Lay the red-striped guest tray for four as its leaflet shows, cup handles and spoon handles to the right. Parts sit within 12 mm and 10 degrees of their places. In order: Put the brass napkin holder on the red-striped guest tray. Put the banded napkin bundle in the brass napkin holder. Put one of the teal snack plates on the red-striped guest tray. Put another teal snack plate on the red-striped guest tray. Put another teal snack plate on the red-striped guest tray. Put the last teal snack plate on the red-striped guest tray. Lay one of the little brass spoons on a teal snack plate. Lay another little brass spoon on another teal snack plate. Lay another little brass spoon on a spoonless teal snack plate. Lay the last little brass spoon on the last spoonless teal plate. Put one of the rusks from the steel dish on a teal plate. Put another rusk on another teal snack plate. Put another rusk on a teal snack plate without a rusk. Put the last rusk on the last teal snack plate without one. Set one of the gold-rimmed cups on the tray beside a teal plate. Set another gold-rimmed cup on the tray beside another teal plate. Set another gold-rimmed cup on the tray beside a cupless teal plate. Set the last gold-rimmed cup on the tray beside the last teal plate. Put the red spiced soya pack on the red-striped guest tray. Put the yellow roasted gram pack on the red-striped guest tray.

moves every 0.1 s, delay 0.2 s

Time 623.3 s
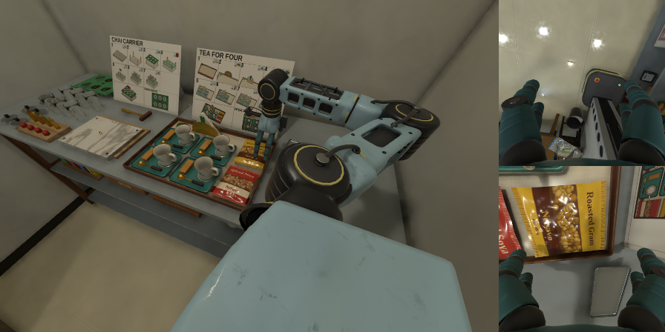C549 R519615375502600508542492590112t518420622i519579622m481579622r481420622e575562322 L399596181500600500518500598112t519566631i519434631m481434631r481566631e437556116 E433549

R563476510496510501500m500501500e509498482
R560476509497509501500
R551479508497508501500
R540484506498506501500
R524490503
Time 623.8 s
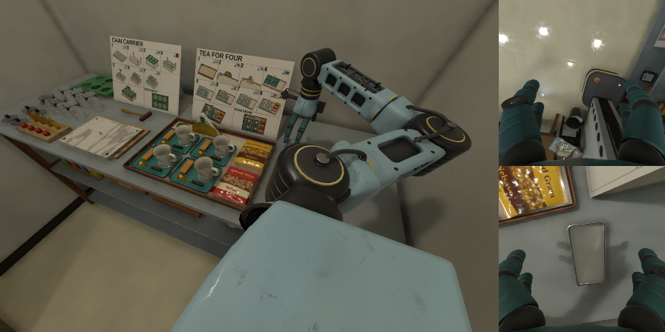C549 R546605379500600502555498583112t518420622i519580622m481581622r481420622e580563312 L399596181500600500518500598112t519566631i519434631m481434631r481566631e437556116 E433549

R511495501
R503498500
hold
hold
hold
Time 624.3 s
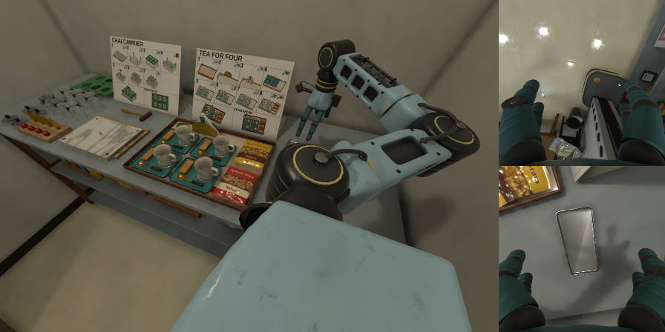C549 R554601380499600500558500581112t518420622i519580622m481581622r481420622e581561310 L399596181500600500518500598112t519566631i519434631m481434631r481566631e437555116 E433549

hold
hold
hold
hold
hold
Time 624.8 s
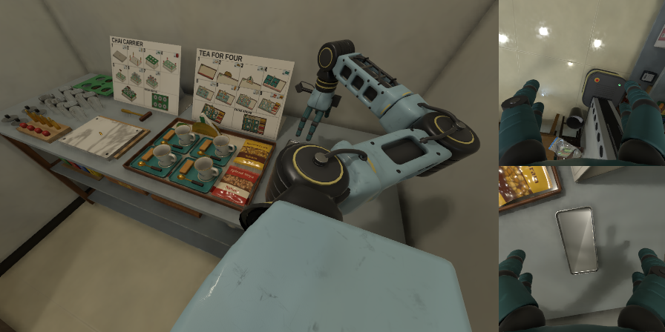C549 R554601380499600500559500581112t518420622i519580622m481581622r481420622e581561310 L399596181500600500518500598112t519566631i519434631m481434631r481566631e437555116 E433549

hold
hold
hold
hold
hold
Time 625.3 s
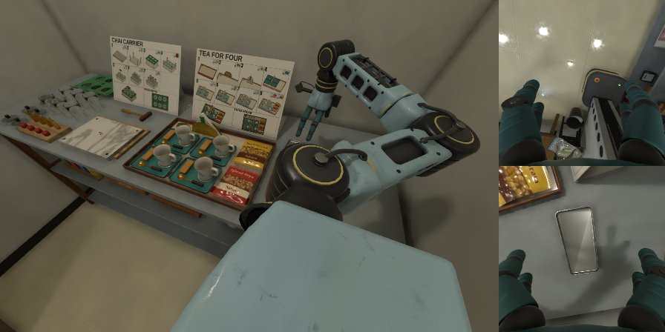C549 R554601380499600500558500581112t518420622i519580622m481581622r481420622e581561310 L399596181500600500518500598112t519566631i519434631m481434631r481566631e437555116 E433549

done
